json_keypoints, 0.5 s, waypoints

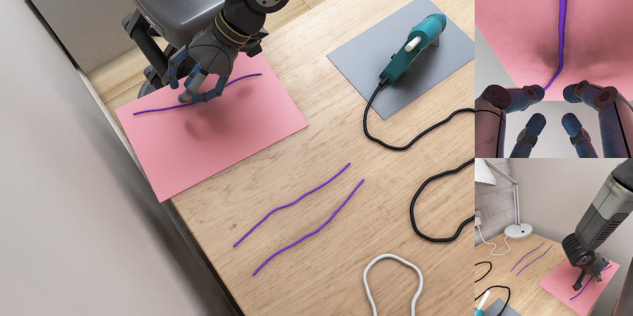R 162 279 928, 65 -6 -76, 60 65 46, 28, tips 0 -21 123, 21 0 123, 0 20 123, -20 0 123. Camera 271 598 1515, -18 -26 -95, -82 57 0
{"arm": {"points": [84.1, 286.8, 1019.3, 147.7, 263.5, 917.4, 176.4, 294.6, 939.3], "thumb": [0.0, -21.0, 123.1], "index": [20.6, 0.0, 123.2], "middle": [0.0, 20.0, 123.4], "ring": [-20.3, 0.0, 123.3]}}

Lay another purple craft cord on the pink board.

{"arm": {"points": [73.2, 426.6, 1042.2, 138.1, 406.4, 940.4, 165.6, 439.0, 962.9], "thumb": [0.0, -20.4, 122.9], "index": [20.8, 0.0, 123.2], "middle": [0.0, 20.5, 123.6], "ring": [-20.4, 0.0, 122.8]}}
